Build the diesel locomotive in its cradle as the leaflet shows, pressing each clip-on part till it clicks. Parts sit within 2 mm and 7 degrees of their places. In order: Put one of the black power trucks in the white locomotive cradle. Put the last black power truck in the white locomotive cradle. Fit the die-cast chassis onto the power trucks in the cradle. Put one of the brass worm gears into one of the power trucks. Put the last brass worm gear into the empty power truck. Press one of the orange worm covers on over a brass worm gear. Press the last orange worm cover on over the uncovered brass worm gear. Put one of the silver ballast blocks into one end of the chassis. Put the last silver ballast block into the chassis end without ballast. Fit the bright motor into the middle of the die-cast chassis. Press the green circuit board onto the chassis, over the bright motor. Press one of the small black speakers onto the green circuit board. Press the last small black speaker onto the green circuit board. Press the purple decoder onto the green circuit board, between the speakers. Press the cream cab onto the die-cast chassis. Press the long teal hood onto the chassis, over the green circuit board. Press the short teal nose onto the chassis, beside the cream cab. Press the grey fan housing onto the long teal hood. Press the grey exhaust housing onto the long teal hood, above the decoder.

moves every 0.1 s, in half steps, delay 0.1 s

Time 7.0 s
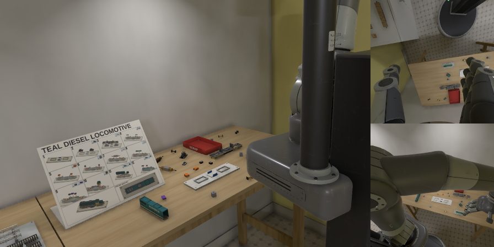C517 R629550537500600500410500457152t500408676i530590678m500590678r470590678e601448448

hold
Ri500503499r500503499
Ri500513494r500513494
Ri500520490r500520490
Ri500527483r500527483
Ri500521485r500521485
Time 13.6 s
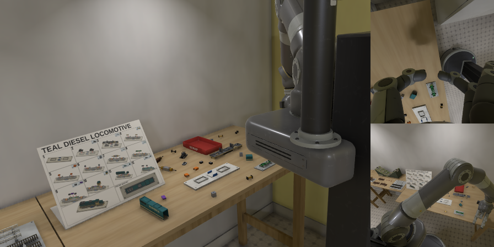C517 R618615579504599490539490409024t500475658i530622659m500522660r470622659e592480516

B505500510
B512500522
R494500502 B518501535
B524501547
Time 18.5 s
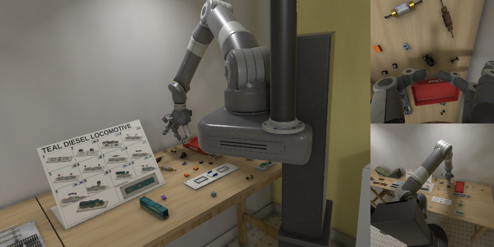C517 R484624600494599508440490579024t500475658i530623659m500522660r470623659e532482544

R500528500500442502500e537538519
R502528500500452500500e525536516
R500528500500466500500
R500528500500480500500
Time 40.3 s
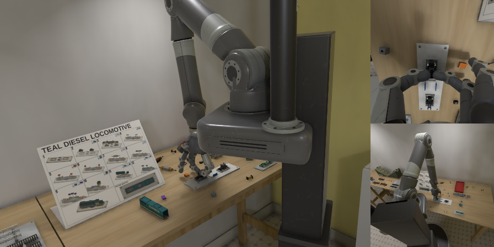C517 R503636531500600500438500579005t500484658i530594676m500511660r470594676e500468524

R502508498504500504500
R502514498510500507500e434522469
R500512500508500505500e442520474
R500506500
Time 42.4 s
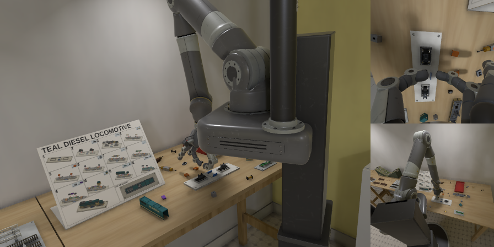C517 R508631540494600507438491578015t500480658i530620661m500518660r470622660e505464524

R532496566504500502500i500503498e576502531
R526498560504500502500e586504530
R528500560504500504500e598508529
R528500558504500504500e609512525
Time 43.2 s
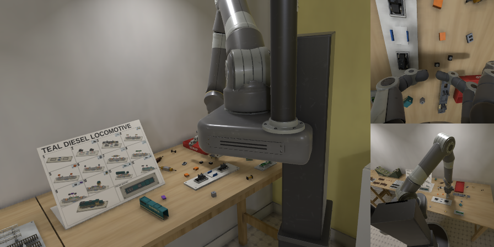C517 R521630569491599512439485577015t500480658i530623659m500518660r470625656e546468536

R546500597506498504500e604542509
R553502612508500507500i500503497
R555504612508500507500
R547506599508500505500
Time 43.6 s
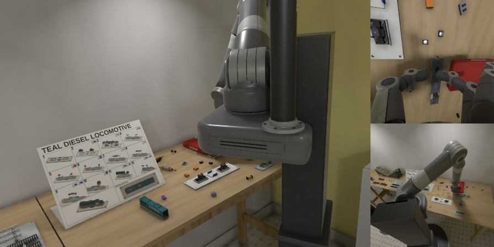C517 R530630588487598516439480576015t500480658i530623659m500518660r470625656e568477538

R538510583508500505500
R524516556506498504500
R514520531
R507516515
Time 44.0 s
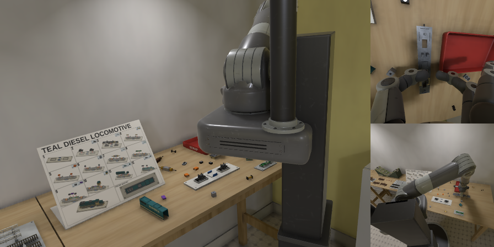C517 R538633607484597519439475575015t500480658i530622659m500518660r470625656e581489539

hold
hold
hold
R500510498t500502500i500502498m500498500
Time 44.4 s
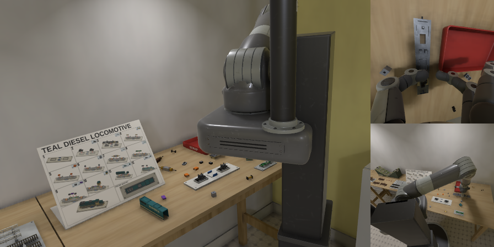C517 R539635609484597520439474575015t500480658i530622659m500518660r470625656e582492540

R500520500t500501499m500498499r500499501
R500522500t500503499i500501499m500495498r500496503
R500518500502500500500t500501500i500503497m500499500r500500501
R500514500t500503499i500501499m500496498r500498502
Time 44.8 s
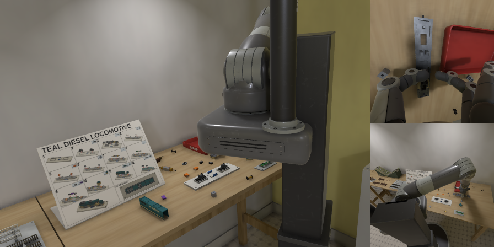C517 R539638608484597520439474575011t500481657i530621660m500516659r470624658e581494541

R500510498t500502501i500504497m500499501r500502498
R498508500t500501500i500503497m500498499r500501500
Rt500503499i500499500m500494498r500495504
Rt500505498i500492506m500490495r500492506
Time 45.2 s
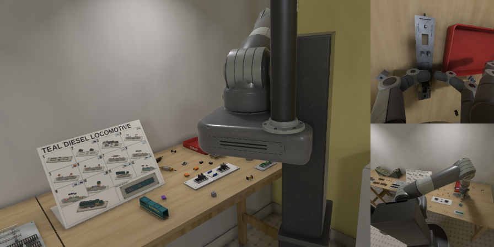C517 R539640608484597520439474575006t500484656i530623659m500513659r470624658e580495542

R498506502t500505498m500491496r500492506
Rt500498503i500505496m500505503r500506496
Rt500497504r500507495
Rt500496504r500507495
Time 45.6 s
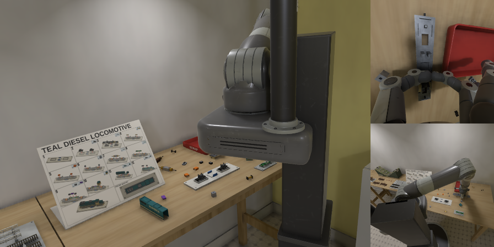C517 R539640608484597520439474575000t500487655i530618663m500508657r470618662e580495542

R502504502t500496504
R506502506t500496504
R513502511t500496504
R521504515r500501499e522518496
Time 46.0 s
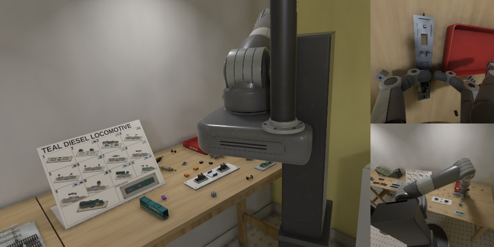C517 R539640609484597520439474575004t500485657i530624657m500513660r470624658e580495542

R529506520e528524494
R534506524t500496503e526524494
R534506526r500502498e524526496
R536506529e524528496
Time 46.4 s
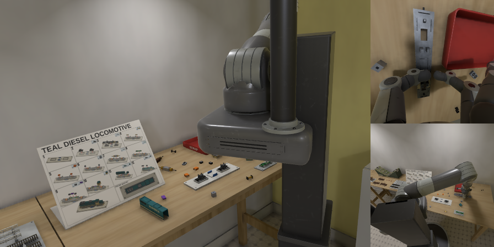C517 R544640613484597520439474575005t500485658i530624657m500513660r470623659e585499541

R534506528
R534506526
R531506522
R525506518
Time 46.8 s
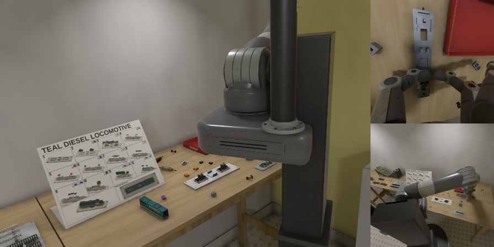C517 R551639618484597520439474575005t500485658i530624657m500513660r470623659e589503540

R519506513
R513506509
R510502505
R506500502t500496502
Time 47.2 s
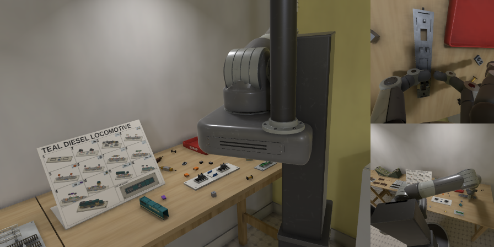C517 R554639621484597520439474575005t500485658i530624657m500513660r470623659e590505539

R504496502t500496502
R502492500
hold
Rt500502499
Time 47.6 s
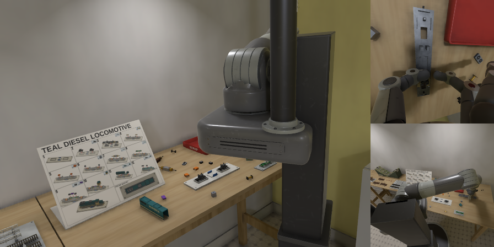C517 R555639622484597520439474575008t500482660i530624657m500513660r470623659e591505539

Rt500503498
hold
R500498500t500497499m500505501
R500484498498500498500t500488500m500513500
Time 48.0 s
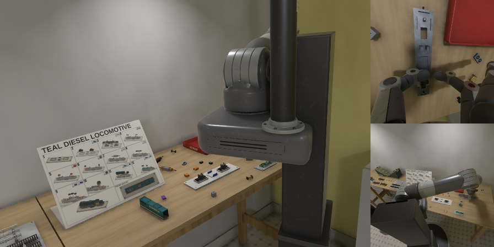C517 R555638622483596520439474575007t500483659i530624657m500513660r470623659e591505539

R498472496496500496500t500481501m500519500
R497472490489500491500
R495480480481502485500
R493490480477502482500t500496500
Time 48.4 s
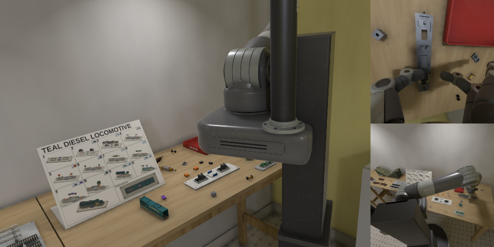C517 R555634620487598516438479576038t500468659i530624657m500530660r470623659e588500539

R493504480477500482500
R497518486483500487500t500500499
R498524494491500491500e481522513
R498518498
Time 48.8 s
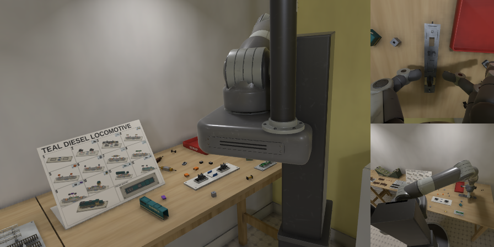C517 R554634616498600502437498578045t500464659i530624657m500533660r470623659e578500544

hold
hold
hold
R500514498t500503500m500495500r500502498
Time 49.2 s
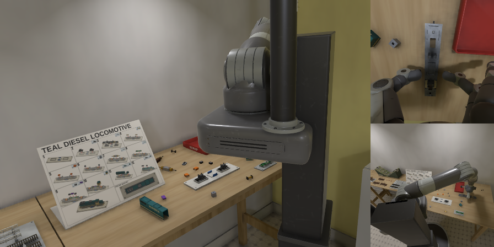C517 R554637616500600500437500578045t500465658i530624657m500533660r470623659e578502545

R500528498
R500528500t500506500m500495500
R500518500t500506500m500495500
Rm500495500
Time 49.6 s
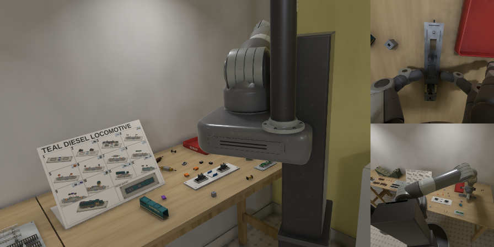C517 R554641615500600500437500578037t500468658i530624657m500528660r470622660e577506546

R502502500t500504500m500495500
Rm500495500
R500500500t500498499m500495500
Rt500502498i500498502m500494498r500502498
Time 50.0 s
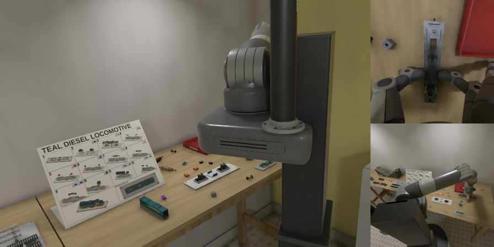C517 R554642615500600500437500578028t500472659i530624657m500523660r470622660e577506546

Ri500494505m500496497r500499501
Rt500505499m500495498
Ri500495504m500494498r500499501
Rt500506498i500494505r500498501
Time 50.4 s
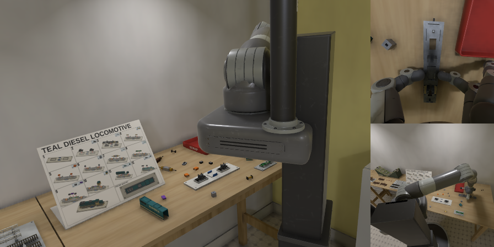C517 R554642615500600500437500578028t500471658i530619662m500522660r470620661e577506546

Ri500493505m500492497r500497502
Rt500506497m500491496r500497502
Rt500507497m500490496r500493505
R500498500i500496502m500489495r500492505
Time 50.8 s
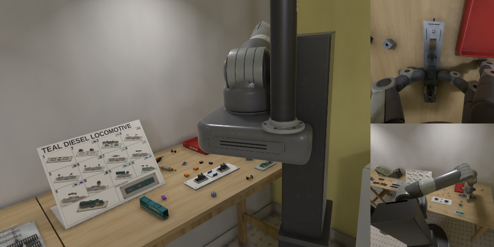C517 R554642615500600500437500578028t500471658i530612667m500523660r470617663e577506546

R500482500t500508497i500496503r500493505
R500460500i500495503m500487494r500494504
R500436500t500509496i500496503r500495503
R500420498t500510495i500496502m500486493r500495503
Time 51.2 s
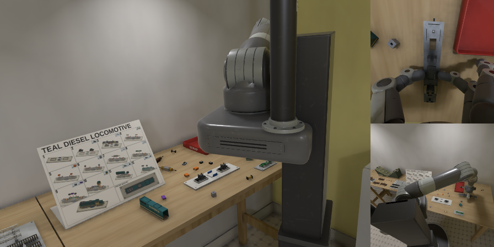C517 R554636615500600500437500578028t500472659i530607670m500522660r470608670e577503545

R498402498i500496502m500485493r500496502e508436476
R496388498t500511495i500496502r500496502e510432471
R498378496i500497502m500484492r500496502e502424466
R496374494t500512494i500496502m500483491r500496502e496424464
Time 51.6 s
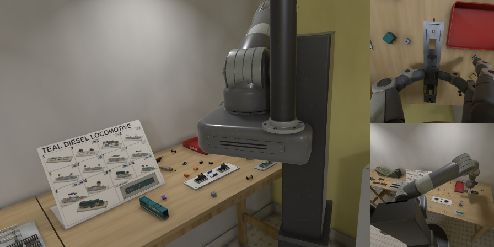C517 R554614615500600501437499578027t500472659i530602672m500522661r470603672e579489540

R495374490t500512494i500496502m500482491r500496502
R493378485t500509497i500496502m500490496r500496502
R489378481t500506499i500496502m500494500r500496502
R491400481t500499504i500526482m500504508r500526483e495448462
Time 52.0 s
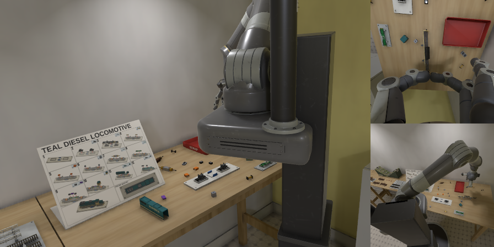C517 R553587612500600501437499578000t500484654i530598675m500505652r470598675e578471530

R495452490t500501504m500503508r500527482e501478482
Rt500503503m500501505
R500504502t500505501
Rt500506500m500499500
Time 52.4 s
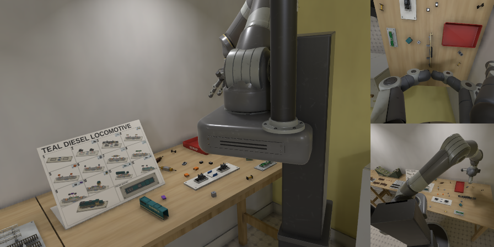C517 R552577611500600501437500578000t500485658i530623658m500507660r470621660e577464525

Rt500501499m500498499
R500506498t500501499i500500501m500497498r500505496
R502528502502500502500t500493499m500505499
R504548504504500504500t500484501i500500501m500518500
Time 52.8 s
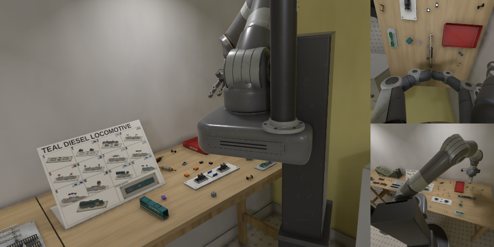C517 R552579610500600501437500578000t500487658i530625657m500507660r470623659e577464526

R506558504506498504500t500479501m500525500r500501499
R506566504506498504500t500483501
R506578504508498505500i500501499
R506590504510498507500e529546518
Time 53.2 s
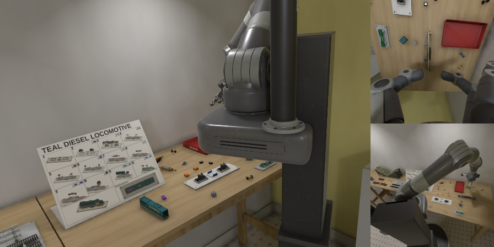C517 R553593612497600504436495577040t500468659i530623658m500531660r470625657e580470529

R508594507510498507500e533556518
R508596507510500507500t500499499
R508596507510500507500
R506590504508498507500
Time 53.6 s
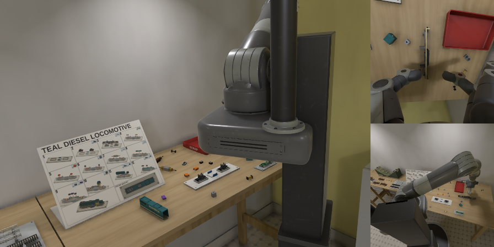C517 R554614613492599510436487576045t500465658i530623658m500533660r470625657e585482533

R506576502506498504500
R504560502
R500544500504500500500
R498528500
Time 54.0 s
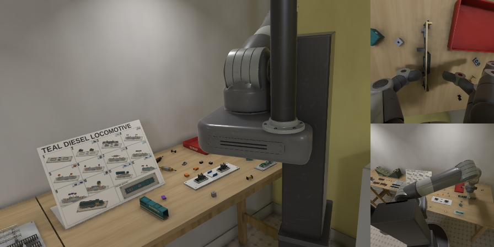C517 R555629614489599512436483575045t500465657i530623658m500533660r470625657e588493537

R500512498
hold
hold
R500500500
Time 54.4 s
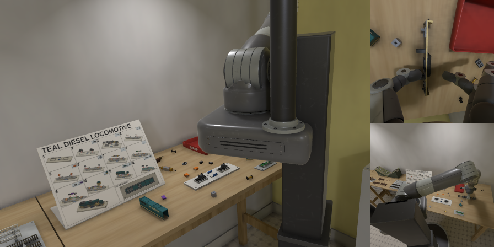C517 R555632614489598513436483575045t500465657i530623658m500533660r470625657e587495538

hold
R500508500
R500520500
R500524502
R498522504e504524506
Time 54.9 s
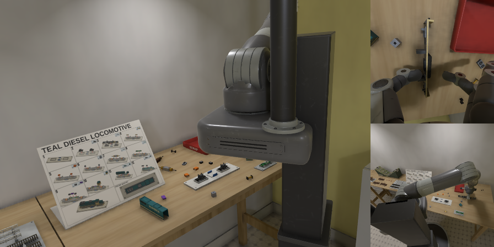C517 R555634614489598513436483575045t500465657i530623658m500533660r470625657e587497539

R496518504e504520504
R496510506e498514506
R491502507e494506506
R489498509e492504505
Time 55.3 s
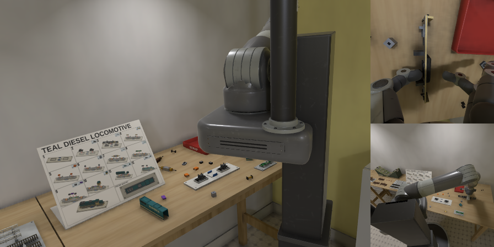C517 R555638615489598513436483575045t500465657i530623658m500533660r470625657e587501540

R489494511e492502505
R489494511e492502505
R489494513t500500501e492502505
R491494511e492504505
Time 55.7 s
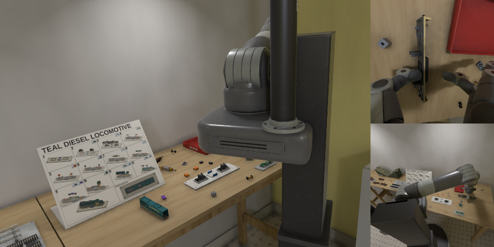C517 R552637617489598513436483575045t500465657i530623658m500533660r470625657e586501541

R491494509e494502504
R493494510e494502504
R495496508e496500502
Re498498500
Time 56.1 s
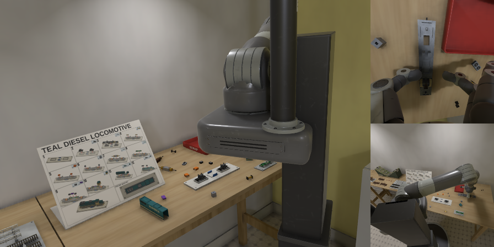C517 R550636620489598513436483575045t500464658i530623658m500533660r470625657e584502542

hold
hold
R497504512
R498510524
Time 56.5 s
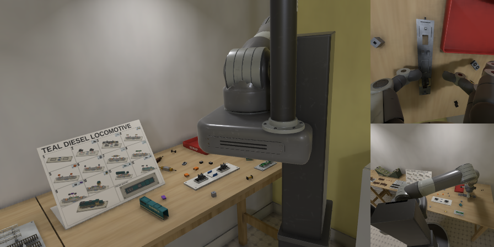C517 R550636620489598514436483575045t500464658i530623658m500533660r470625657e584502542

R498512528
R500512524
R507508519
R513504513
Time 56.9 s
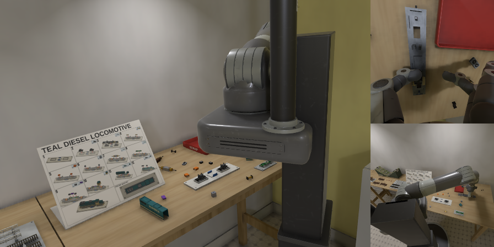C517 R550639626489599513436483575045t500464658i530623658m500533660r470625657e582507544

R513500511
R513500509
R510500505t500500499
R506498500498500500500
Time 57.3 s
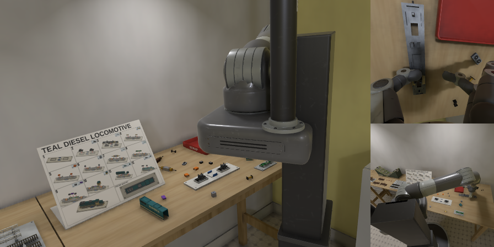C517 R553639628489598513436483575045t500464658i530623658m500533660r470625657e582509544

R505494488494500496500
R502492476491500491500
R498492466487500489500
R501492462485500487500
